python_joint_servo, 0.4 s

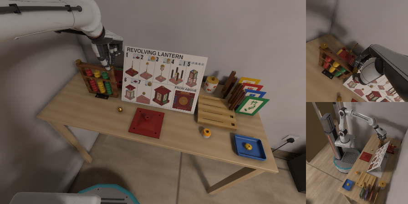R joints 10 8 96 -8 45 -19, 683 -80 227, 0 -1 -100, 100 -10 0, 20, tips 17 44 176, 34 83 177, 8 86 178, -14 61 79, -31 60 72. Torso joints 373. Camera 107 -293 622, 66 -1 -75, 2 -100 3
arm.servo_j([0.177, 0.135, 1.678, -0.134, 0.790, -0.328])
arm.gripper.move(0.020)
arm.move_thumb(0.017, 0.044, 0.176)
arm.move_index(0.034, 0.083, 0.177)
arm.move_middle(0.008, 0.086, 0.178)
arm.move_ring(-0.014, 0.061, 0.079)
arm.move_little(-0.031, 0.060, 0.072)
torso.move(0.373)

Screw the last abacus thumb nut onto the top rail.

arm.servo_j([0.176, 0.126, 1.622, -0.163, 0.867, -0.340])
arm.gripper.move(0.060)
arm.move_thumb(0.021, 0.025, 0.176)
arm.move_index(0.034, 0.107, 0.178)
arm.move_middle(0.009, 0.107, 0.178)
arm.move_ring(-0.014, 0.057, 0.088)
arm.move_little(-0.031, 0.057, 0.081)
